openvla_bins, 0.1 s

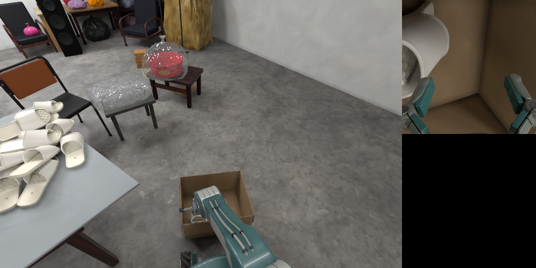R -37 469 1201, -12 31 94, -22 -93 29, 70. Base. Head -6 46. Camera 1484, 0 -70 -72

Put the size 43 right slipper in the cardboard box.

129 123 120 127 129 127 254 128 128 128 128 128
